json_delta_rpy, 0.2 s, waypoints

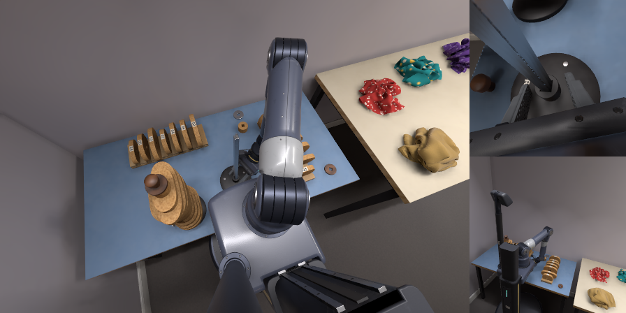R 265 33 39, -26 69 -68, 94 34 -1, 54. Base. Camera -1 133 876, 40 -14 -91, -33 -94 0

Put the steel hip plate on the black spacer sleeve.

{"arm": {"position": {"x": 6.2, "y": -14.6, "z": 15.7}, "rotation": {"roll": -0.5, "pitch": 0.2, "yaw": 0.0}, "grip": 0.76}}
